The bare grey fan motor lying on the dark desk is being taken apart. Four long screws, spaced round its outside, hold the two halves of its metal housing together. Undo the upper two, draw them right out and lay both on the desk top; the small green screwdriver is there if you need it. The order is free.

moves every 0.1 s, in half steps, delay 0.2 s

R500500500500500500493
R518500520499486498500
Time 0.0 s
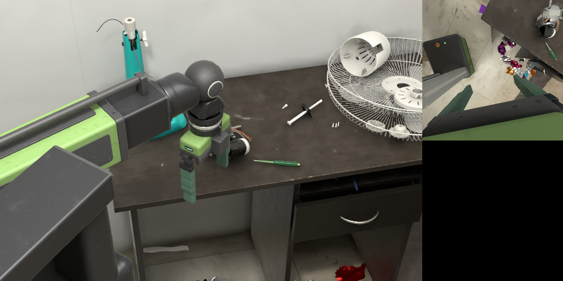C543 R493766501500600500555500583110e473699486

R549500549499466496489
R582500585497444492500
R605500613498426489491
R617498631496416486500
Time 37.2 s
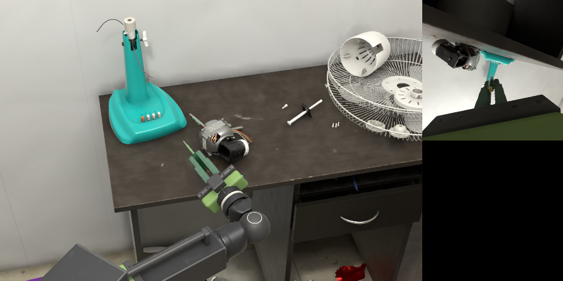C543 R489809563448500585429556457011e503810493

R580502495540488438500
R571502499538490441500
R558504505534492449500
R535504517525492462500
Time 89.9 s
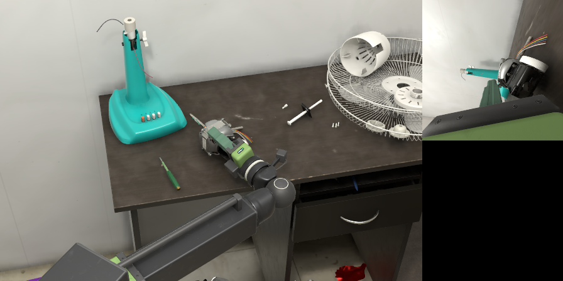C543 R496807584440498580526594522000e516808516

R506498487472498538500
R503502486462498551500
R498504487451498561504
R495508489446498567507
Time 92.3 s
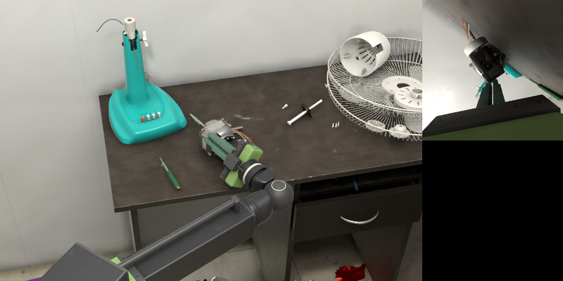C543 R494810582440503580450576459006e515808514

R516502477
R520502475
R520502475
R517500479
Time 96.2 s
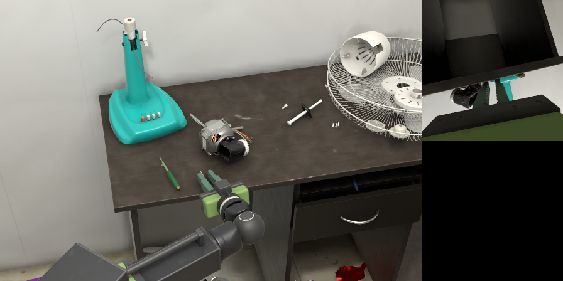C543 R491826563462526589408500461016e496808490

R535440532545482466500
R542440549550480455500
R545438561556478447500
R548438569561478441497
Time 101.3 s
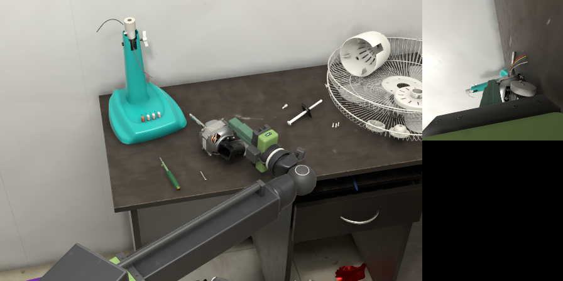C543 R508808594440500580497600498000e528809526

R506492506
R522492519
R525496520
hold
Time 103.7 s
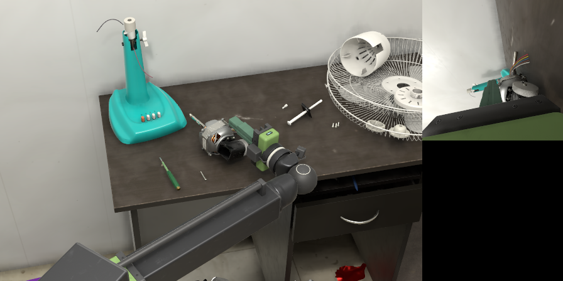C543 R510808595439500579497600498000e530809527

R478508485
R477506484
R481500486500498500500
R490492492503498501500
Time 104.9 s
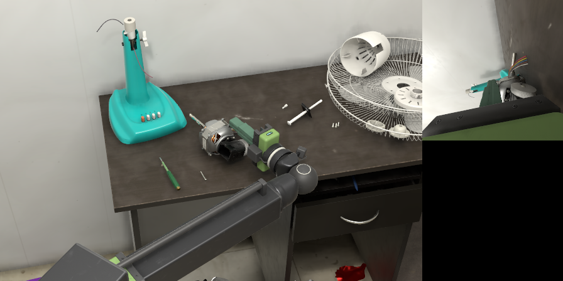C543 R509809595439500580497600498000e530809527

R480498487500498500500
R490492492502498503500
R507490507
R523494516
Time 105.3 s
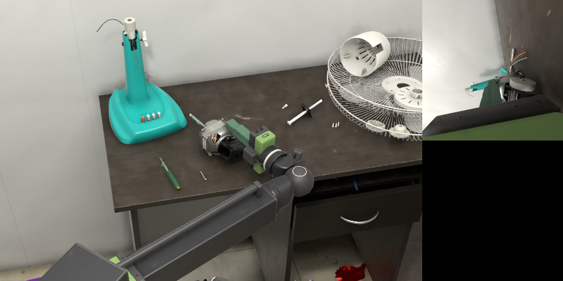C543 R507808593439500579497600498000e527808525

R524506518499500498500
R515516512494500494500
R500516500
R487510492
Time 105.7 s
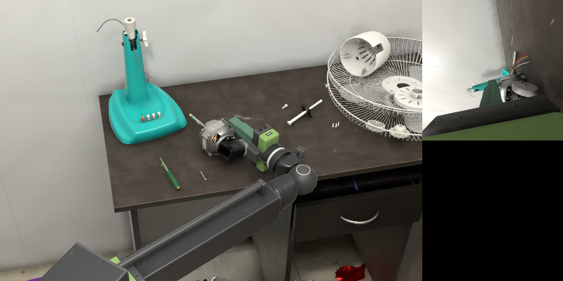C543 R510808595439499579497600498000e530809527

R480508487
R476506485
R481498486500500500500
R490492492504498502500
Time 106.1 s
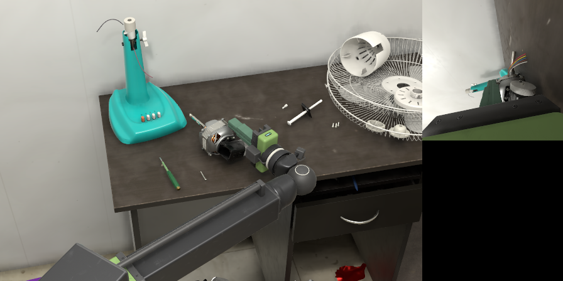C543 R508808594440500580497600498000e528809526

R506490506
R521492517
R525496520
hold
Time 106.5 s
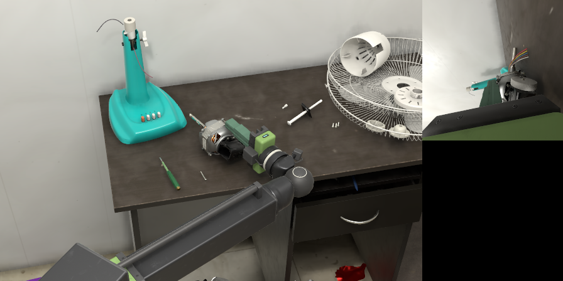C543 R508807594439498579496600500000e529809526

hold
hold
hold
hold
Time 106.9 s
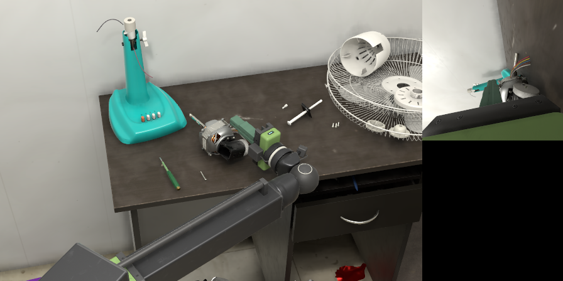C543 R510807596439498579496600500000e531809528

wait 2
R498510501496500498500
R497518499492500496500
R491518494
R485512488
R478508485
R477508484
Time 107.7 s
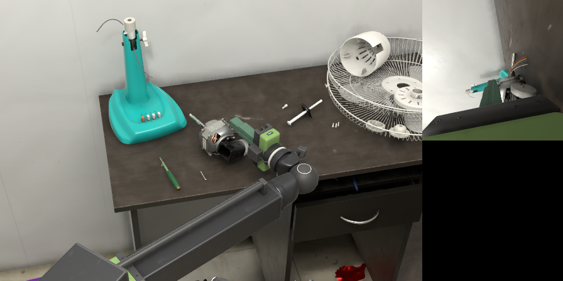C543 R509809595439500579497600497000e530808527

R480500487500500500500
R490492492504498502500
R506492506
R524494518
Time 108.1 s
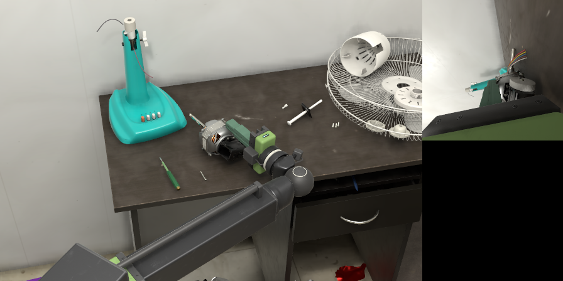C543 R507808593439499580497600498000e527809525

R525506520496500498500
R516516513494500494500
R498516501
R487510492
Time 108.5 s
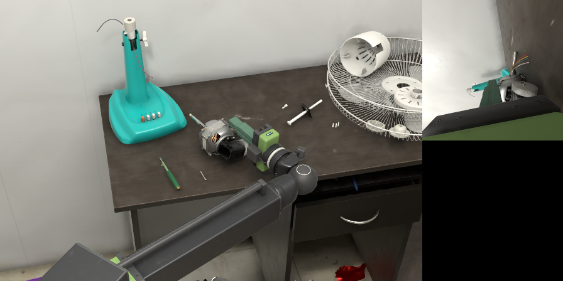C543 R510808595439500579497600498000e531809527

R480510487
R476506482497500499500
R480498487501500502500
R488492493502498503500
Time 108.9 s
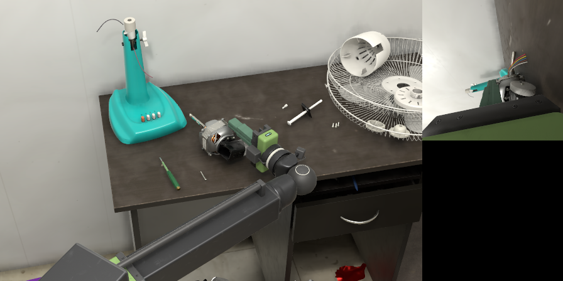C543 R508808594439500580498600498000e529809526

R506490506
R523494516
R524506518496500498500
R515516512494500494500
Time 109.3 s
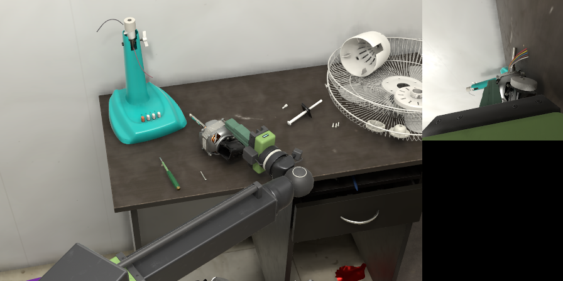C543 R508807594439498579496600499000e529809526

R498516501
R487510492
R480510487
R477506484
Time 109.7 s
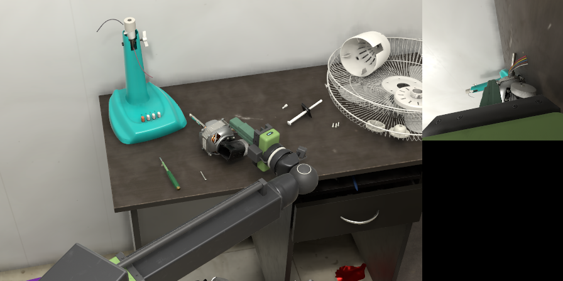C543 R509809595439500579497600498000e530808527

R480500487500500500500
R488492493502498503500
R506492506502498503500
R521494517
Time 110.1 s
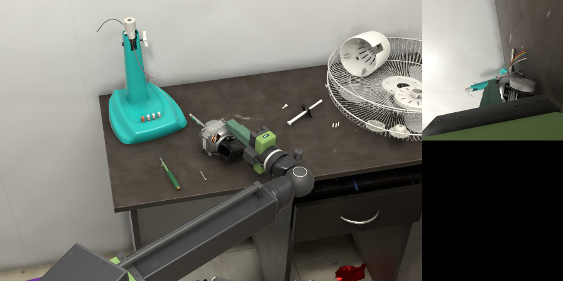C543 R507808593439499580497600498000e527809525

R524506518497500499500
R515516512494500494500
R498516501
R487510492
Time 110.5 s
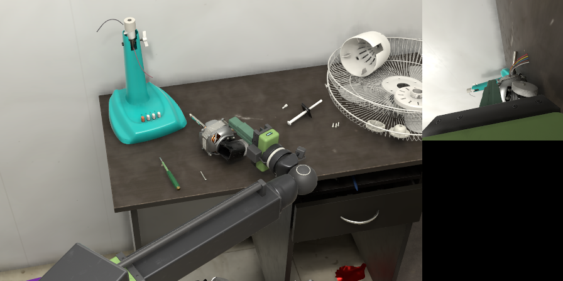C543 R510808595439500579497600498000e530809527

R481508486
R477506484
R481498486500500500500
R488492493502498503500
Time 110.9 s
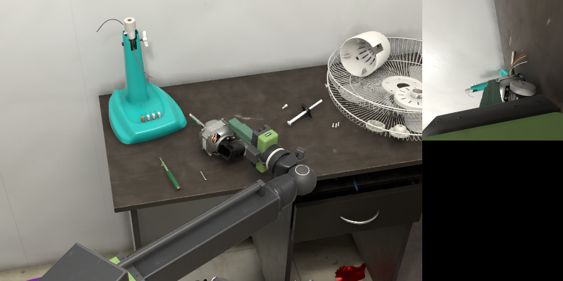C543 R508808594440500580497600498000e529809526

R506490506
R521492517
R524496518
hold
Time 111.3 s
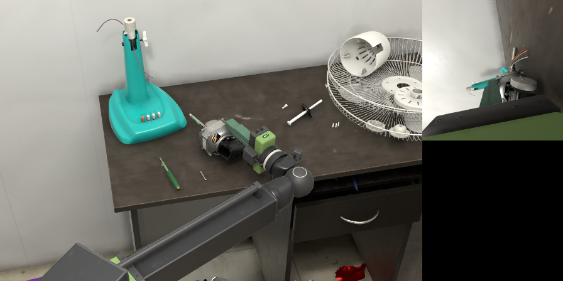C543 R508807594439498579496600499000e529809526

hold
hold
hold
hold
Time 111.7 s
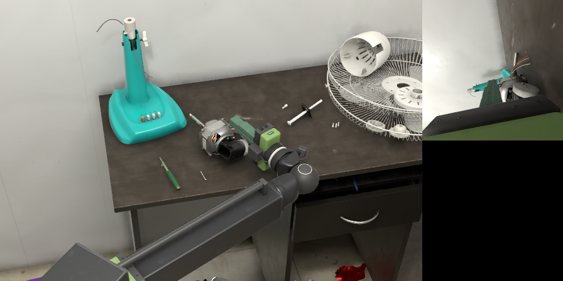C543 R510807595439498579496600499000e531809528

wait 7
R499508503498500497500
R498516501495500496500
R492516496495500496500
R486510490
R480506484
R477504484
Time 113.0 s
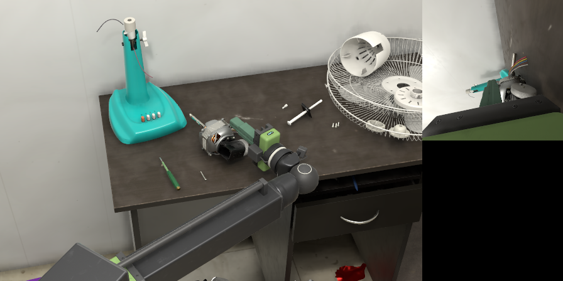C543 R510808595439500579497600498000e530809527

R481496486501500502500
R490490492504500502500
R509488506
R524492518
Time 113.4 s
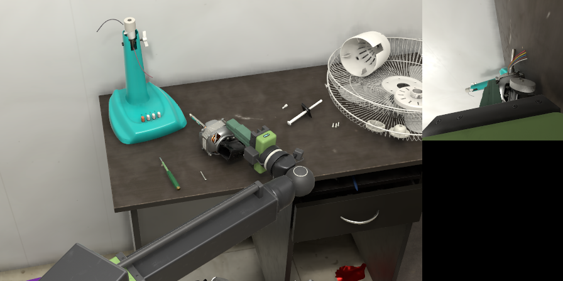C543 R507808593439500579497600498000e527809525

R525506520499500498500
R515516512495500496500
R498516501494500494500
R487510492
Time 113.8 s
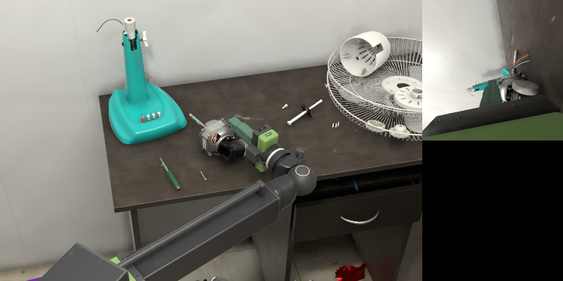C543 R510808595439498579496600499000e530809527

R478506485
R477504484497498499500
R481496486501498502500
R491490494502498503500
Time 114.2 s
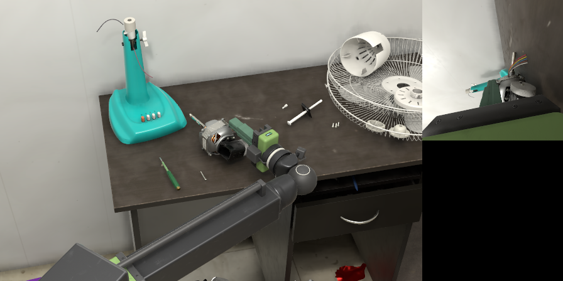C543 R508808594440500580497600498000e528809526

R507488507
R521492517
R522506519499500498500
R515516512495500496500
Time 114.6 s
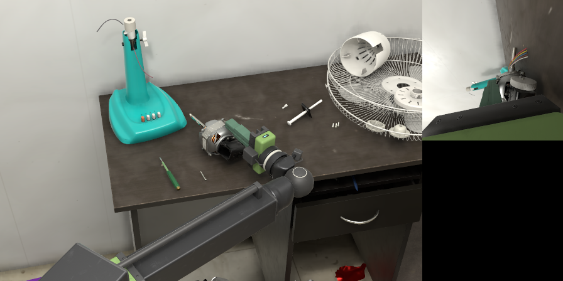C543 R507807593439498579496600499000e529808526

R500518500
R487510492
R480506484
R477504484
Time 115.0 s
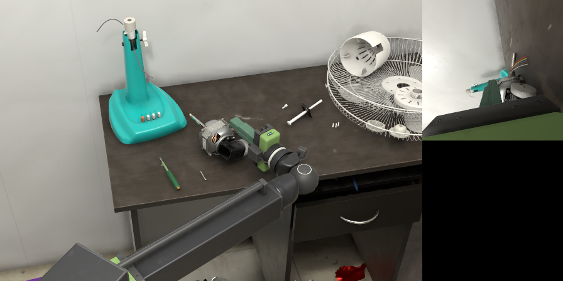C543 R510809595439500579497600498000e530809527

R481496486500500500500
R490488492504500502500
R509488506
R524490518
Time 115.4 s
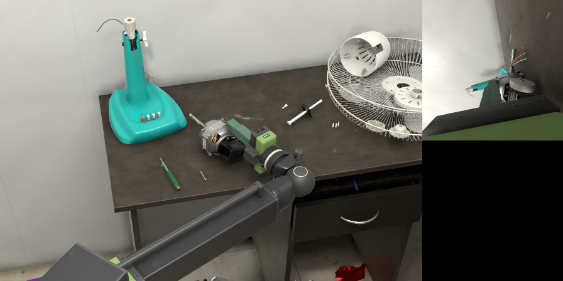C543 R507808593439500580497600498000e527808525

R525498520
hold
hold
R501500502
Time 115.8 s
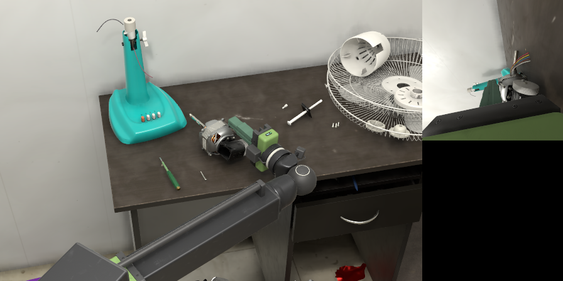C543 R510807595439498579496600500000e530808527

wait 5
R501500502
hold
hold
hold
hold
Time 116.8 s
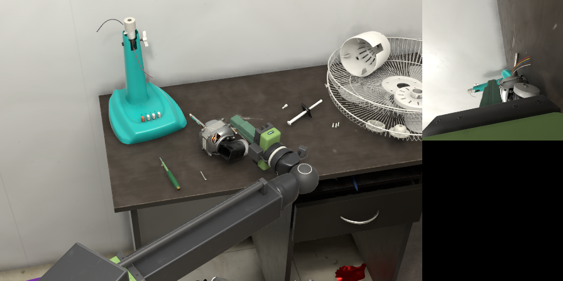C543 R510807596439498580496600500000e531808527

hold
R504498495494498509500
R508496490489498519510
R512494485480498532506
R511492483474498541500
R510494482465498549500
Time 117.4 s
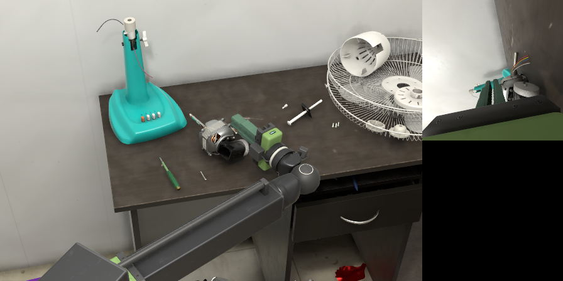C543 R511806594439497579489599495010e532808527

R508496483461498557507
R509498485453498564500
R507500486448496567505
R508500487443496571500
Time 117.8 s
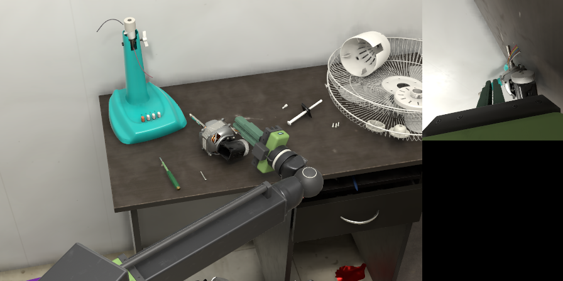C543 R513806592439496579462589476008e533809524

R508502487443496573500
R508502487440496576500
R507506488440496576503
R505508489438496574500
